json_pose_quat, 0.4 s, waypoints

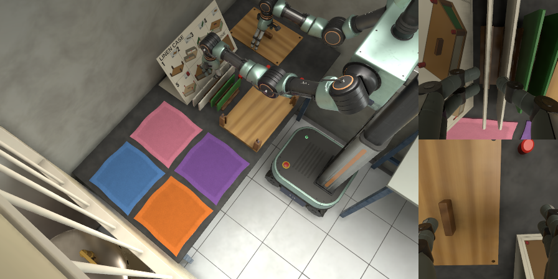R 585 -123 913, 0 0 -100, 0 100 0, 126, tips 0 -75 146, 12 74 147, -12 74 147. L 646 216 931, 0 0 -100, -100 0 0, 20, tips 0 19 146, 12 -18 147, -12 -18 147. Base. Camera 62 920 2368, 25 -28 -93, -79 -62 -2
{"right": {"position": [0.585, -0.123, 0.913], "rotation": [0.001, 0.000, -1.000, 0.000], "gripper": 0.126, "thumb": [0.000, -0.075, 0.146], "index": [0.012, 0.074, 0.147], "middle": [-0.012, 0.074, 0.147]}, "left": {"position": [0.646, 0.216, 0.931], "rotation": [0.000, 0.707, -0.707, 0.003], "gripper": 0.020, "thumb": [0.000, 0.019, 0.146], "index": [0.012, -0.018, 0.147], "middle": [-0.012, -0.018, 0.147]}, "base": [0.000, 0.000, 0.000]}

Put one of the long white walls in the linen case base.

{"left": {"position": [0.651, 0.215, 0.879], "gripper": 0.016, "thumb": [0.000, 0.018, 0.145], "index": [0.012, -0.016, 0.146], "middle": [-0.012, -0.016, 0.146]}}
